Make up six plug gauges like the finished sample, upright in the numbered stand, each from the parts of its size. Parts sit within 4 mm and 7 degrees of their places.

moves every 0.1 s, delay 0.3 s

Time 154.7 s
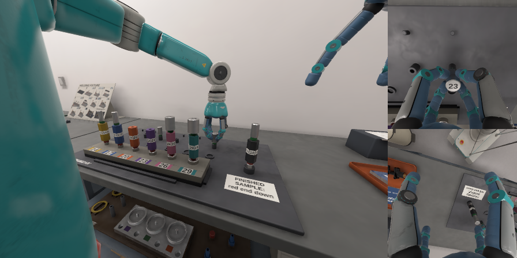C518 R557497290500600501435499576126t500427623i572500623m500572623r428500623e589456226 L518544363500600500591500541018t500516622i515500622m500485622r484500622e453462352 E550518

L498479499t500482490
L494477497i477500485e491486497
L484474492t500483490m500524485r524500485
L473472487i477500486
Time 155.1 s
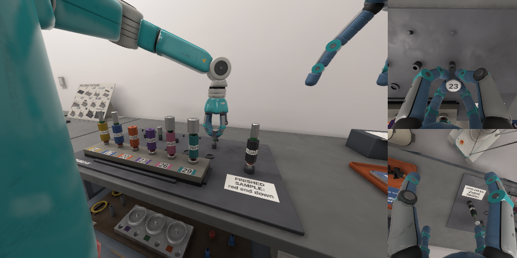C518 R557497290500600501435499576126t500427623i572500623m500572623r428500623e589456226 L518538363500600500591500542017t500516622i514500622m500486622r484500622e452460351 E550518

L463471483i478500486
L459471481500501500500m500523486r523500486
L459472480
L458472480
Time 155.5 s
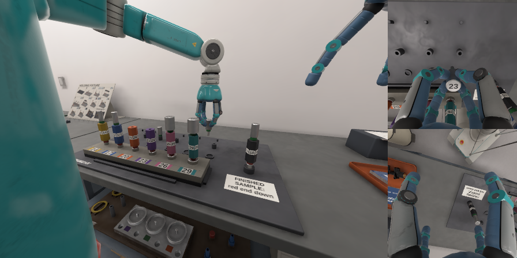C518 R557497290500600501435499576126t500427623i572500623m500572623r428500623e589456225 L510529359500600500591500542017t500516622i514500622m500486622r484500622e444455350 E550518

L458472481
L458475480
L456483479
L456492479
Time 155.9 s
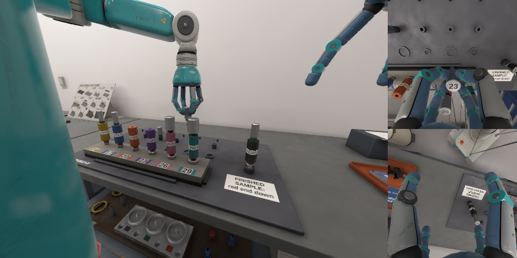C518 R557497290500600500435499576126t500427623i572500623m500572623r428500623e589456226 L490516350501600500591499541017t500516622i514500622m500486622r484500622e419450342 E550518

L462501483
L472506487
L486504493
hold
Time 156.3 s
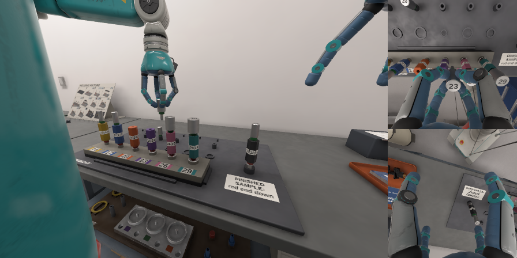C518 R557497290500600501435499576126t500427623i572500623m500572623r428500623e589456226 L474512342501600500591499541017t500516622i514500622m500486622r484500622e404452334 E550518

hold
hold
L498504499500498499500
L497509499501496498500
